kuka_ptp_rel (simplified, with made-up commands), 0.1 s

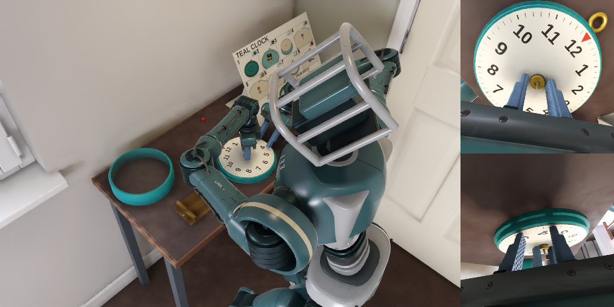R joints 74 85 -99 118 -67 45 117, 357 -264 37, 13 61 -78, -98 21 0, 40. L joints 79 -17 -93 68 81 -86 -53, 376 -177 38, -1 0 -100, 67 -74 0, 29. Torso joints 334. Base. Camera -155 643 1093, 40 -55 -74, -81 -58 -1

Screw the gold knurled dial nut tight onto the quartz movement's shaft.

R: GRIP(39.8)
L: PTP_REL {A1 -0.56, A2 -0.08, A3 0.54, A4 0.08, A5 -1.09, A6 -0.48, A7 11.35}
